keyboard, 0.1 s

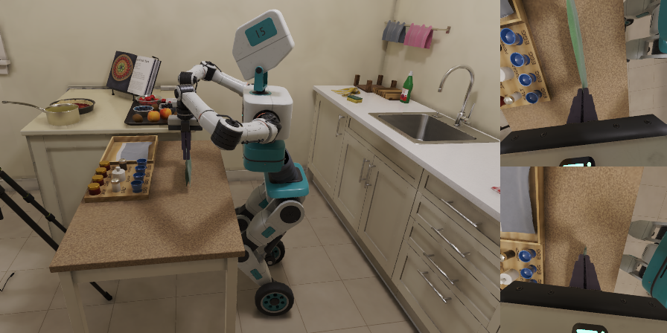R -264 583 1510, -2 100 -1, 99 2 13, 2. L -232 583 1273, -1 100 0, 99 1 13, 2. Base. Camera 744, 2 44 90, 100 -4 0

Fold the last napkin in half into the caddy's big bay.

R> a6 r5 w9 x2 L> a5 r4 w10 x2
